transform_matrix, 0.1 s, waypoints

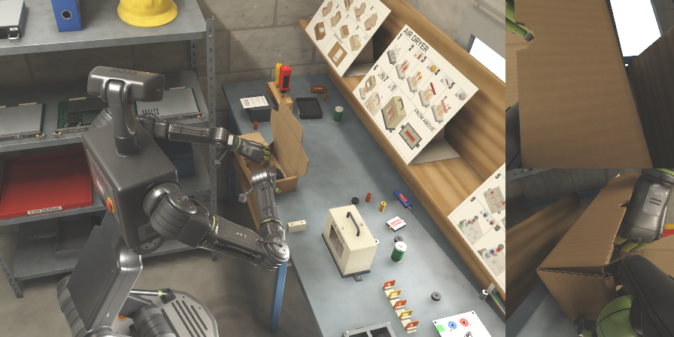R 548 -22 883, 60 -17 -78, 23 97 -4, 26, tips 15 33 125, 21 76 125, 4 71 126, -13 65 122, -28 56 109. L 615 159 868, 76 18 -63, -27 96 -5, 0, tips 8 -38 123, 20 -51 125, 5 -52 125, -12 -52 122, -29 -53 110. Base. Camera -280 -985 2121, 44 60 -67, 83 -56 4
right matrix: -0.770 0.226 0.596 0.548 0.151 0.973 -0.173 -0.022 -0.619 -0.043 -0.784 0.883; gripper: 0.026; thumb: 0.015 0.033 0.125; index: 0.021 0.076 0.125; middle: 0.004 0.071 0.126; ring: -0.013 0.065 0.122; little: -0.028 0.056 0.109
left matrix: -0.596 -0.268 0.757 0.615 -0.208 0.962 0.177 0.159 -0.776 -0.052 -0.629 0.868; gripper: 0.000; thumb: 0.008 -0.038 0.123; index: 0.020 -0.051 0.125; middle: 0.005 -0.052 0.125; ring: -0.012 -0.052 0.122; little: -0.029 -0.053 0.110
base: 0.000 0.000 0.000

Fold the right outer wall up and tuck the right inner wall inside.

right matrix: -0.771 0.226 0.595 0.548 0.151 0.973 -0.174 -0.021 -0.618 -0.044 -0.785 0.882; gripper: 0.000; thumb: 0.019 0.067 0.107; index: 0.021 0.056 0.121; middle: 0.004 0.059 0.122; ring: -0.013 0.068 0.122; little: -0.028 0.070 0.109
left matrix: -0.615 -0.282 0.736 0.615 -0.210 0.959 0.192 0.166 -0.760 -0.036 -0.649 0.852; thumb: 0.016 -0.058 0.116; index: 0.020 -0.044 0.121; middle: 0.005 -0.048 0.123; ring: -0.011 -0.049 0.120; little: -0.029 -0.050 0.109
